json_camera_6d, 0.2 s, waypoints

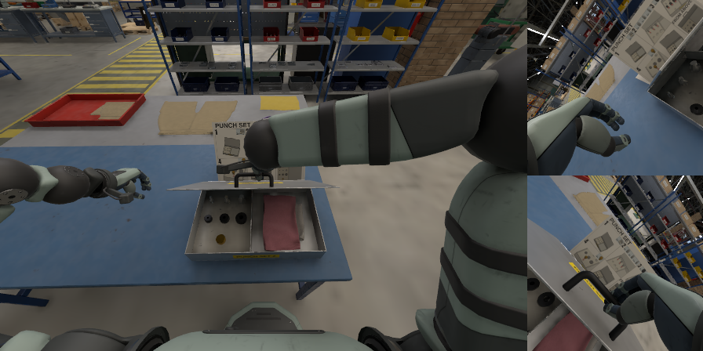R -12 5 504, 0 70 72, -2 -72 70, 0, tips 13 36 103, 19 44 104, 5 40 104, -8 34 50. L -355 48 520, 0 61 79, 0 79 -61, 16, tips 13 -25 104, 20 -53 105, 5 -54 106, -9 -34 55. Base. Head 0 49. Camera 685, 0 -66 -75
{"right": {"position": [-0.012, 0.005, 0.504], "rotation": [-1.000, 0.015, -0.014, -0.020, -0.718, 0.696], "gripper": 0.000, "thumb": [0.013, 0.036, 0.103], "index": [0.019, 0.044, 0.104], "middle": [0.005, 0.040, 0.104], "ring": [-0.008, 0.034, 0.050]}, "left": {"position": [-0.355, 0.048, 0.520], "rotation": [1.000, 0.000, 0.005, 0.003, 0.791, -0.612], "gripper": 0.016, "thumb": [0.013, -0.025, 0.104], "index": [0.020, -0.053, 0.105], "middle": [0.005, -0.054, 0.106], "ring": [-0.009, -0.034, 0.055]}, "base": [0.000, 0.000, 0.000], "head": [0.001, 0.849]}

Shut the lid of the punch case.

{"right": {"position": [-0.012, 0.044, 0.503], "rotation": [-1.000, 0.015, -0.013, -0.020, -0.686, 0.728], "gripper": 0.000, "thumb": [0.015, 0.052, 0.096], "index": [0.018, 0.038, 0.102], "middle": [0.004, 0.033, 0.100], "ring": [-0.008, 0.034, 0.049]}, "left": {"position": [-0.364, 0.065, 0.527], "rotation": [1.000, 0.010, 0.002, -0.006, 0.754, -0.657], "gripper": 0.016, "thumb": [0.013, -0.026, 0.104], "index": [0.020, -0.054, 0.105], "middle": [0.005, -0.054, 0.106], "ring": [-0.009, -0.034, 0.056]}, "base": [0.000, 0.000, 0.000], "head": [0.001, 0.849]}
